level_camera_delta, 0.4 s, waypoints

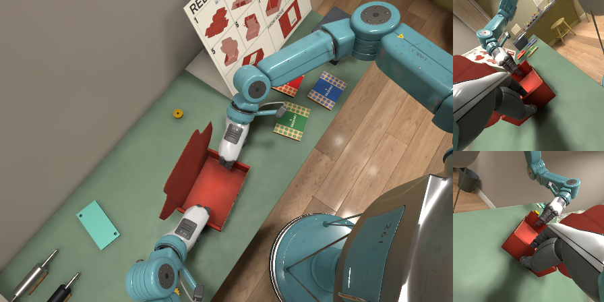R 10 744 219, -6 99 -13, -44 -14 -89, 0, tips 15 39 124, 16 56 124, 7 45 62. L -64 742 64, 5 99 13, -42 14 -90, 0, tips 15 -41 124, 16 -63 125, 7 -44 65. Base. Camera 770, 0 95 32, 100 0 0

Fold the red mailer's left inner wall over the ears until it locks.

R500505498500500500501t501503499i500499500m500500503 L502505498498501499500t501488496i502510498m499500502 B500500500
